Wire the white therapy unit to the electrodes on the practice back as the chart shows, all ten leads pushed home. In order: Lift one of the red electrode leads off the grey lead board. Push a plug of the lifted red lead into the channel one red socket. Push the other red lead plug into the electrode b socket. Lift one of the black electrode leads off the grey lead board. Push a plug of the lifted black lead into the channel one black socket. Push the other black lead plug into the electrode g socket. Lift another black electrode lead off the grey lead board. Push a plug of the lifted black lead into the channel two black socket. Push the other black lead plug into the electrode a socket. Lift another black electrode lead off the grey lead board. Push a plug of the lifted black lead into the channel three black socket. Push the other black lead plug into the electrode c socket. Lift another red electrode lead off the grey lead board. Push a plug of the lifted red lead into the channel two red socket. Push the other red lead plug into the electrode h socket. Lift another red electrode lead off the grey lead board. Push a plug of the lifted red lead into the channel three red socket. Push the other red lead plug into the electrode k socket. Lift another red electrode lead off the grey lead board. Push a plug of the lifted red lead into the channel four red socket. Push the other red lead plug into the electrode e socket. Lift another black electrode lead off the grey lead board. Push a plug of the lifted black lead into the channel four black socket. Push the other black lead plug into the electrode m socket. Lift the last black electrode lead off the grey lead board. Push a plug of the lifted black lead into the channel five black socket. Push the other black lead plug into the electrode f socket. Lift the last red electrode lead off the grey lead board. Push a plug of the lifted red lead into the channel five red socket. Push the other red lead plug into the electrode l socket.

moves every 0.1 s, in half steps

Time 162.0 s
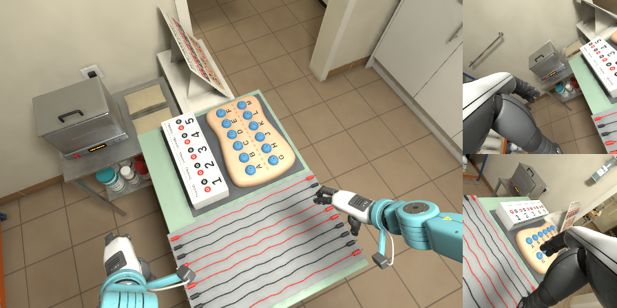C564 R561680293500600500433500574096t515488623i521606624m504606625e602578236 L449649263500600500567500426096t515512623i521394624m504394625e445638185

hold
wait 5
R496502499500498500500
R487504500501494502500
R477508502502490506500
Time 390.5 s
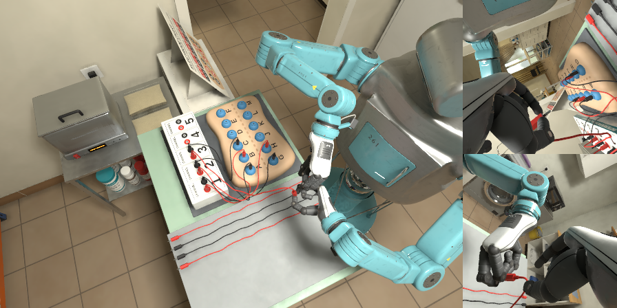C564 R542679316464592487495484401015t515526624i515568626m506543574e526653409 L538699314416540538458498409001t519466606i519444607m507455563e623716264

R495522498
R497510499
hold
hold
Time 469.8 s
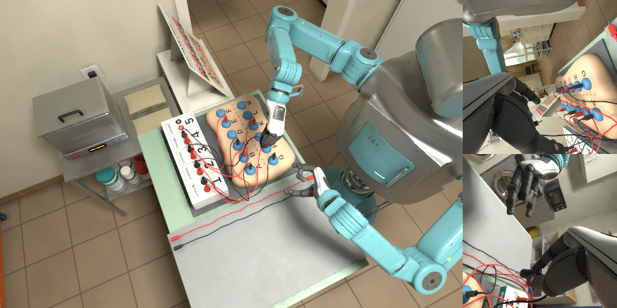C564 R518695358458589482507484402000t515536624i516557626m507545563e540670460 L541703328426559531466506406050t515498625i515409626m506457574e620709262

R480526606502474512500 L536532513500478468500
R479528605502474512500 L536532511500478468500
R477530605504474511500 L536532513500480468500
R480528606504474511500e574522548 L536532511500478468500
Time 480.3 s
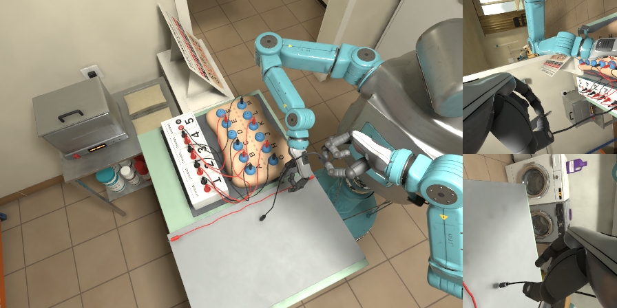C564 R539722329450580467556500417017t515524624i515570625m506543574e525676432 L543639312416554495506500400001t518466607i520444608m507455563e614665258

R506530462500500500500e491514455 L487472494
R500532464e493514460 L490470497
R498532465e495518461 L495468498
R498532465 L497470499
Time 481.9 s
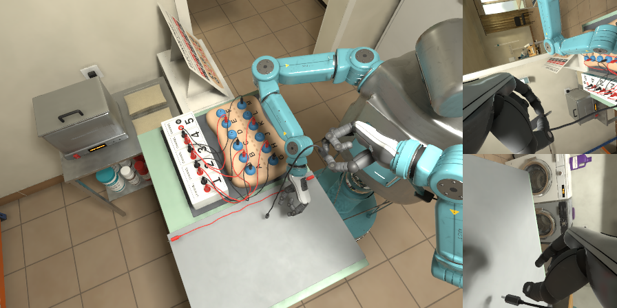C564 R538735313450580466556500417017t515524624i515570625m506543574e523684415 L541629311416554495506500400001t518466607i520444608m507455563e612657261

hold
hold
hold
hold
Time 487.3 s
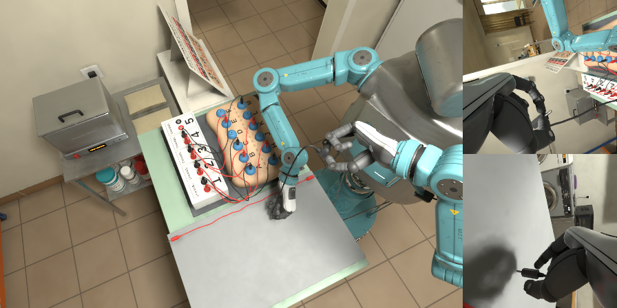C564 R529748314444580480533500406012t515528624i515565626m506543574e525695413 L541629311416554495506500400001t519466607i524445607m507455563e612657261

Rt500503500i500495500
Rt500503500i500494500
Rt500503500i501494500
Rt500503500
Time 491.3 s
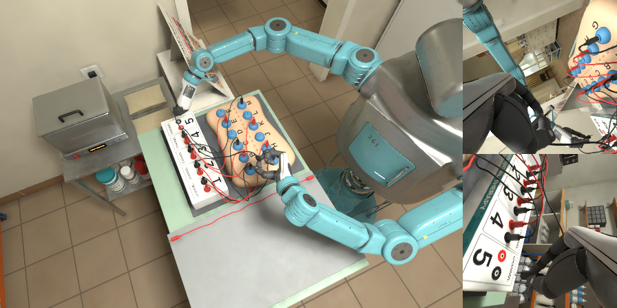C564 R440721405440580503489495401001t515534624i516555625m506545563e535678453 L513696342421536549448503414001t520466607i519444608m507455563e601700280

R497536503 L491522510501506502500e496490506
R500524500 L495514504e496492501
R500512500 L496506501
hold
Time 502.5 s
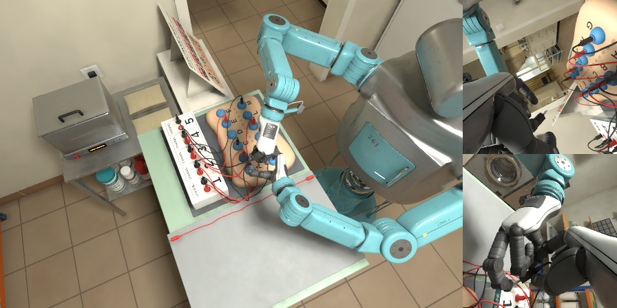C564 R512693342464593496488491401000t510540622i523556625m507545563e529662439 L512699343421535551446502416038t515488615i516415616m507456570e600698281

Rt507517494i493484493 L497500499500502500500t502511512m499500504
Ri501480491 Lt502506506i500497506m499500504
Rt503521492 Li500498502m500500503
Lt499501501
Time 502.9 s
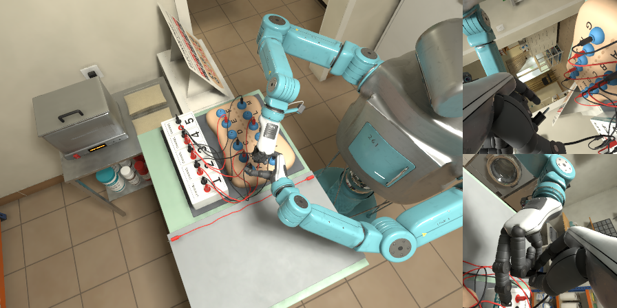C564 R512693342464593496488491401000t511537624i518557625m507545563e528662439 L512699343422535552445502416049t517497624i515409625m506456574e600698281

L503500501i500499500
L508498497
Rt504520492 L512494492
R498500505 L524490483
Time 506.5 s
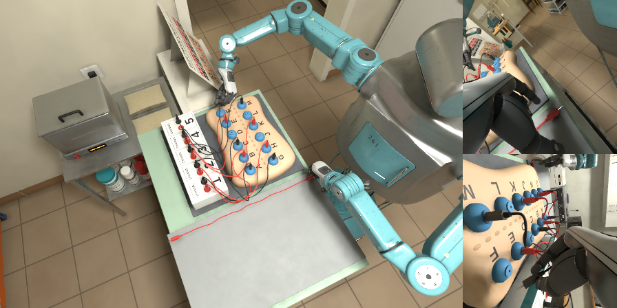C564 R481731421450580467549494413000t501539622i517552624m507545563e556677475 L571747343500600500540500408050t515498625i515409625m506456574e618703260

hold
hold
R501500502495498491500 L497510516t500499499i500503497
R499500503488496483500 L495520529t500496496i500509489
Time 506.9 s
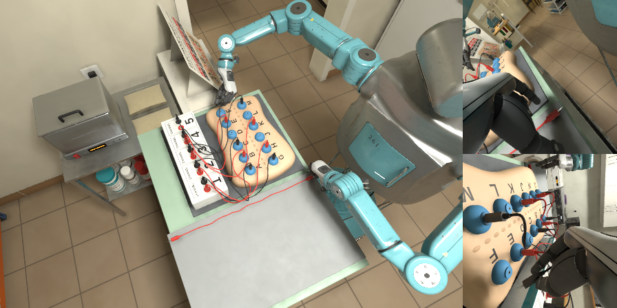C564 R481731421454581464549490414000t501540622i517552624m507545563e556677475 L571748345500600500540500408048t515497624i515411624m506456574e617704261

R497500503483496476500 L495526535500498500500t500491489i501512482
R499498503483496474500 L497524533t500488483i501510485
R501498502486496479500 L498520520t500490486i501509492
R498498501489498487500 L500516506t501490491i501510498
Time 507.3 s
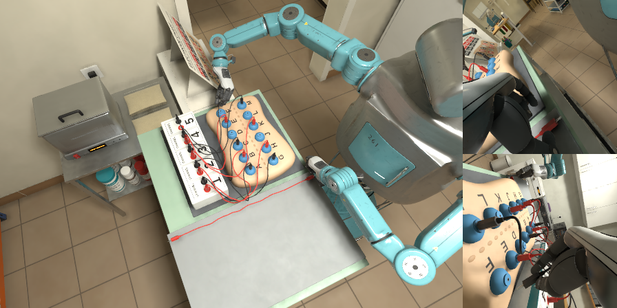C564 R482730421468583454549472417000t501539622i517552624m507545563e549677470 L570753351500600500541500409028t516484608i516425608m506456574e614707266

R498498501492498490500 L500512500t501490497i501511500
R498498501492498490500e483510482 L500512500t501489499i500505500
R498500501491498486500 L500514500t501494500i500501500
R499502503486496479500 L500520500t500500499i501503499m500500499
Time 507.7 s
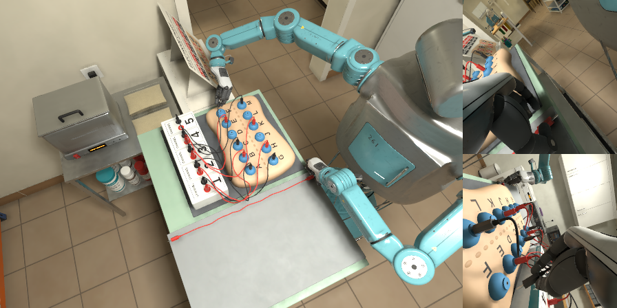C564 R481730421476582448547462420000t501539622i517552624m507545563e546679467 L570756351500600500541500409014t517474607i517432608m506456574e615709266

R499500503483494474500 L500526500t500504500i500502500m500501500
R499504504479494471500 L500530500t500499500
R497502503481496475500 L499526498m500500501
R498510501487498481500 L500518500t500496500
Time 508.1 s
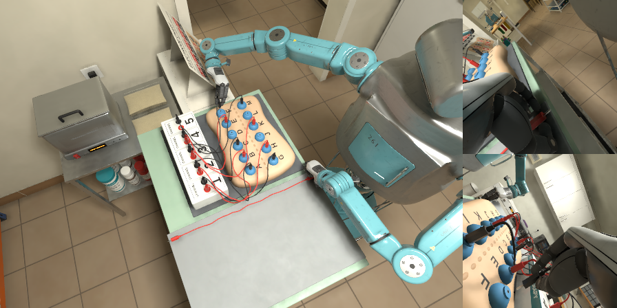C564 R482730422493576436541443428000t501539622i517552624m507545563e538688456 L570761351500600500541500409013t517474607i517434608m507457574e616711267

R502510499494498487500 L500508500t500497499i501504499m500500499
R502506499 L500502500t500499500i500501500m499500500
R500502500 Lt500499500i500501500
R500500500500500500500 Li499498500
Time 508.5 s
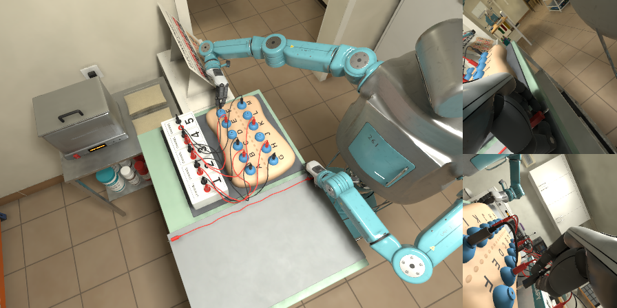C564 R482731421497575434539440430000t501539622i517552624m507545563e535692450 L570762351500600500541500409010t517472606i518436607m506457574e617712267

R499500498 Li500498501
hold
Lt501500500i500498501m501500500
R500502500
R498506501498500501500 Li499498501
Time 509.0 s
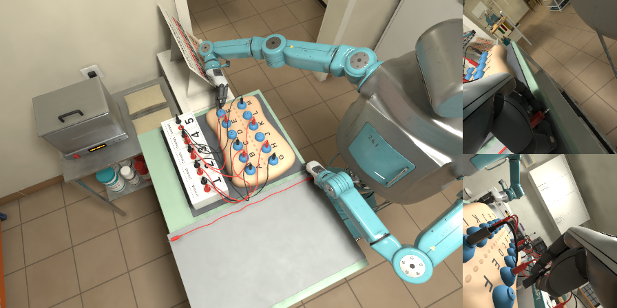C564 R482732421497575434539440430000t501539622i517552624m507545563e534692449 L570762351500600500541500409011t518471606i518434608m506457574e617712267

R498510501
R497510499498502501500
R500508500e499508492
R501508502
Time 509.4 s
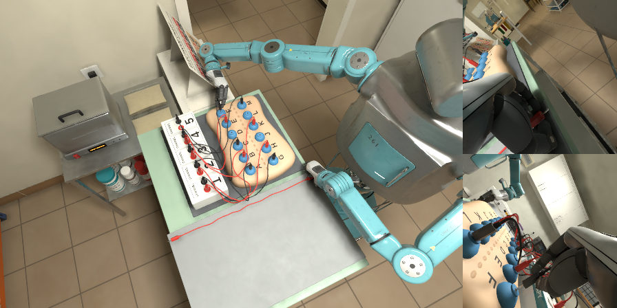C564 R482734421496574433539439430000t501539622i517552624m507545563e533694446 L570762351500600500541500409011t518471606i517434608m507457574e617712267

R502508499
hold
hold
hold
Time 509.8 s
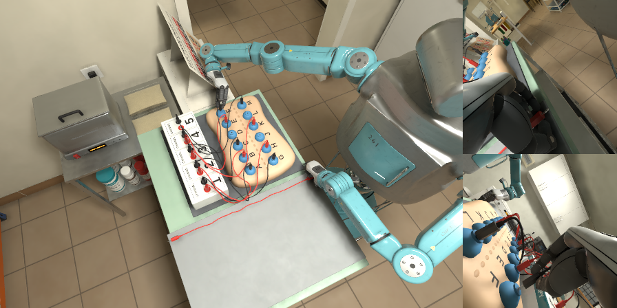C564 R482734421496574433539440430000t501540622i517552624m507545563e533695445 L570762351500600500541500409011t518471606i517434608m507457574e617712267

hold
hold
R500502500
Li499499501
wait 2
Rt516523492i503481491
Rt517528488i504476487
Rt517529488
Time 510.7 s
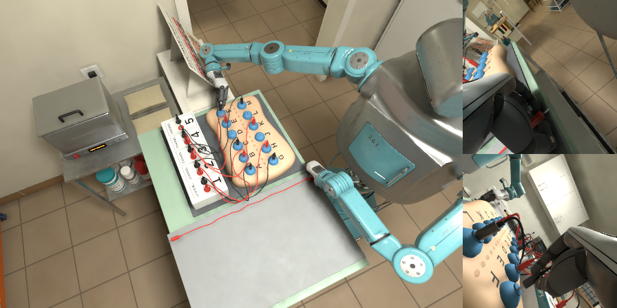C564 R482735421496574433539440430000t501540621i518551624m507545563e533695445 L570762351500600500541500409011t518471606i517434608m507457574e617712267

Ri504476487
hold
R498500501
Rt517528488i504475486 Li499500500
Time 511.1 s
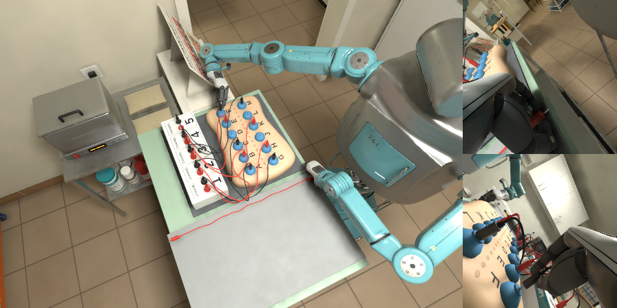C564 R482735421496574433539439430000t500541621i518551624m507545563e533695444 L570762351500600500541500409011t518471606i517434608m507457574e617712267

hold
R498500501501500502500i504476486
Rt516519493i502484492m500499502
Rt513503500i500500499m500499506
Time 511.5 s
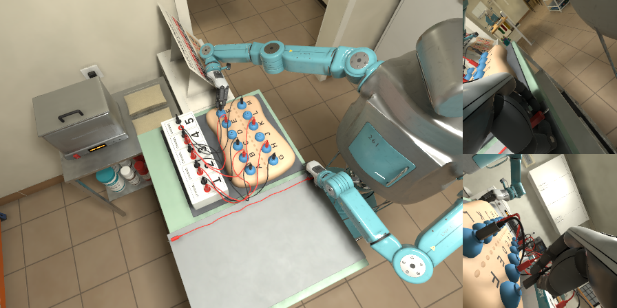C564 R482735421496574433539440430000t500541621i518551624m507545563e533695445 L570762351500600500541500409011t518471606i517434608m507457574e617712267

Rt510491502i498512501m500497509
Rt511489503i498513502m500499508 Li500500501
Rt513488502i497513501m499500506
Rt514491502i497508501
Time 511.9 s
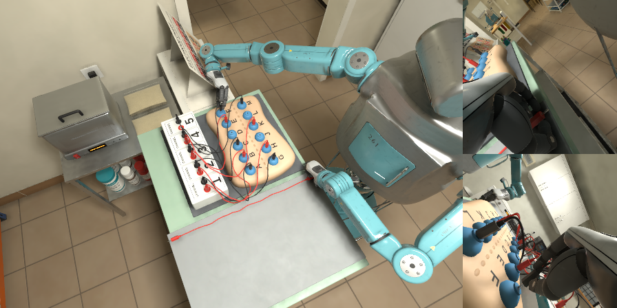C564 R482735421496574433539440430008t511531624i516564626m507543572e533695445 L570762351500600500541500409011t518471606i517435608m507457574e617712267

Rt511494501i498502500
R500502500t504499501i500498500
R500502500504502505500t497503500
R500498500510502511500
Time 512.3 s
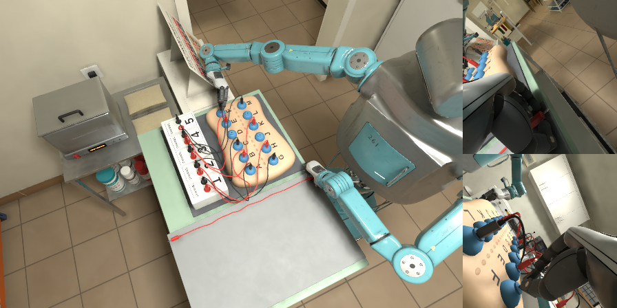C564 R482735421494575434540441429013t519526625i515566626m506543574e534694448 L570762351500600500541500409011t518471606i518435608m507457574e617712267

R503494501512502515500t496503500
R501494497512504517500t498501500 Li499499500
R501496496516504522500
R501496497520504527500
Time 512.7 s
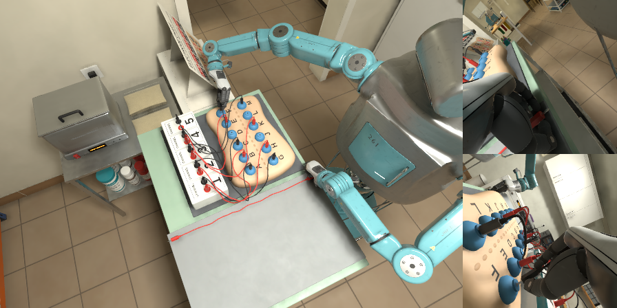C564 R482734421483580443545454423010t515529625i515565626m506543574e542688462 L570762351500600500541500409011t518471606i517434608m507457574e617712267

R501496497522504528500
R503496497523506530500
R503494497523506530500
R504496499523504530500
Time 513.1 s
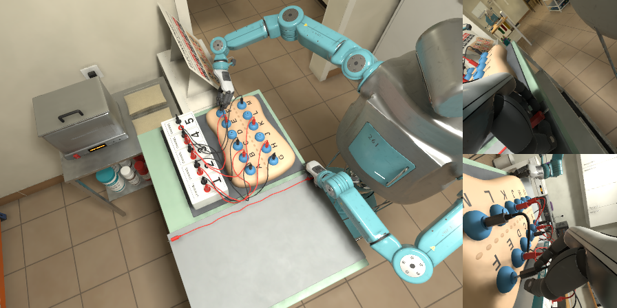C564 R481734421463583458549479415010t515529625i515565626m506543574e550678471 L570762351500600500541500409011t518471606i517434608m507457574e617712267

R501496497523504530500
R501498497520504527500
R501498497512504517500
hold
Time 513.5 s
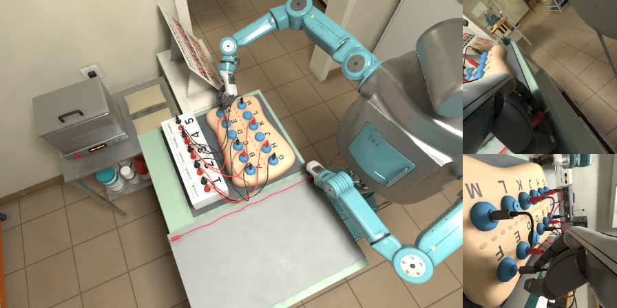C564 R481733421447580471548500413010t515529625i515565626m506543574e556671475 L570762351500600500541500409011t518471606i517434608m507457574e617712267

hold
hold
R500502500499498498500t500506500i500495500
hold
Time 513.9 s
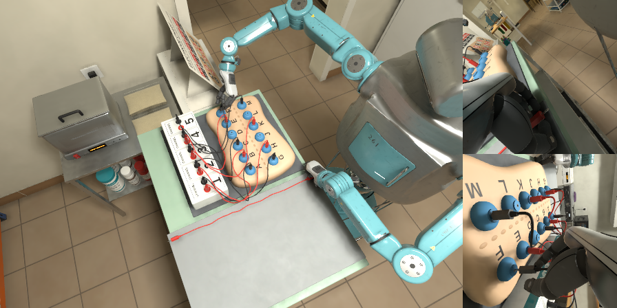C564 R481733421447580471549500413009t515530625i515564626m506543574e556671475 L570762351500600500541500409011t518471606i517434608m507457574e617712267

Rt500506500i500494500
R501500502t500506500i500499500
Rt500506500 Li500500501
R501504502t500506499
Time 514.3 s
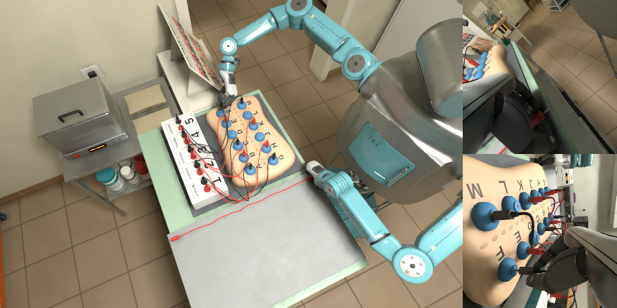C564 R481733421448580471549500413001t515537625i515561626m506543574e556671475 L570762351500600500541500409011t518471606i517434608m507457574e617712267

R500508500t500506498i501492498
R498512501t502514495i503483495m500500497
R499512503t502515494i503482494
R499512503t502517493i503481493m501500497
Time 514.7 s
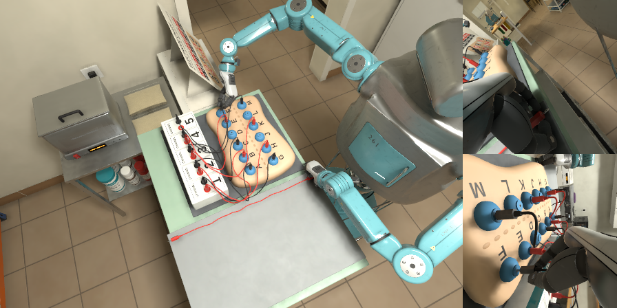C564 R481734421447580470549500413000t515540624i516557625m506544572e555671475 L570762351500600500541500409011t518471606i517434608m507457574e617712267

R499516504t503520491i504479491m501500497
R497518503t504522490i505477490m500500497
Rt504524489i505474488m500500497
R499512503t505524488i505475487m500500497
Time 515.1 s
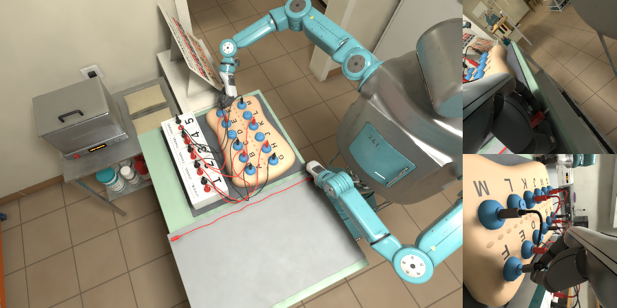C564 R481736421447580470549500413000t513545622i517553624m506544568e555672474 L570762351500600500541500409011t518471606i517434608m507457574e617712267

R503498501t505525487i505474486m500500497
R506490498t502494502i499502501m500500508 Li499500500
R503490497i500499501
hold
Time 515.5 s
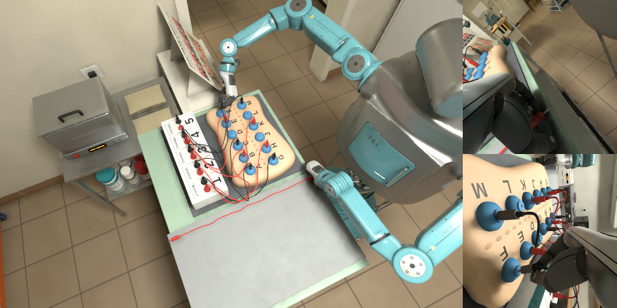C564 R481735421448580471549500413000t513542623i516554625m507543571e555671475 L570762351500600500541500409011t518471606i517435608m507457574e617712267

Ri501496500
Rt502508498i502492497m499500500
R498500501499500498500t502515495i502486494m500500497
R495492504494498487500t502517494i502484493
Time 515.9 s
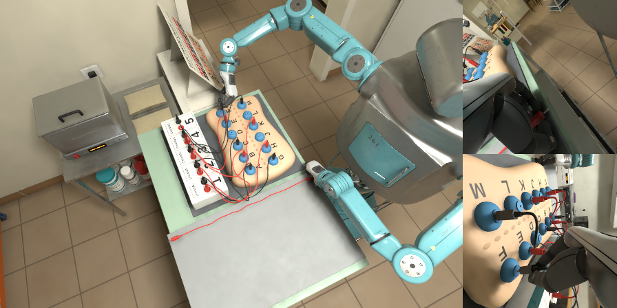C564 R481734421448580470549500413000t515542624i517552625m506543573e555672474 L570762351500600500541500409011t518471606i517434608m507457574e617712267

R489482506488498479500t501511496i501489495m500500497
R487478506485498474500t502510497i502490496m500500497
R489478506487498475500t502509497m500500497
R493486505492498484500t502510497m500500497
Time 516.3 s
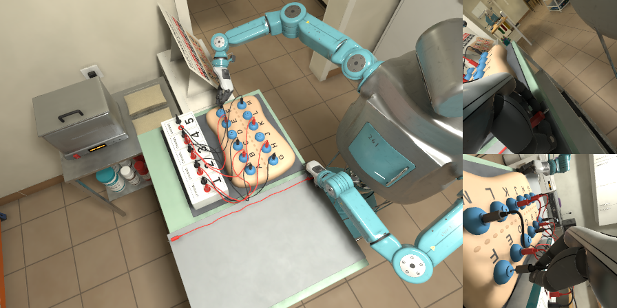C564 R480730422463585462549483414000t514542624i517552625m506543569e550677471 L570762351500600500541500409011t518471606i517435608m507457574e617712267

Rt502512495i502487495m500500497
Rt502514495i502485494m500500497
Rt503516493i503483492m500500497
Rt503518492i504481491m500500497
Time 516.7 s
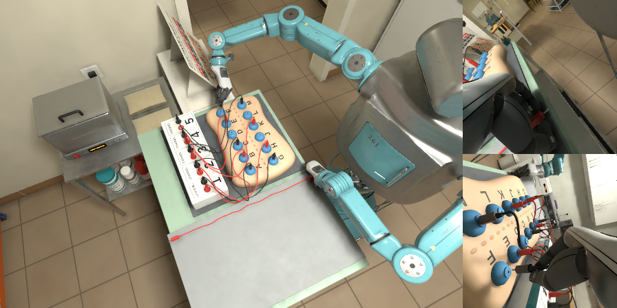C564 R479730422465585461549480415000t514543624i517552625m506543565e549678470 L570762351500600500541500409011t518471606i517435608m507457574e617712267

Rt503520491i504479490m500501498
Ri504480490 Li499499501
R501500497m500501499
Rm500501499
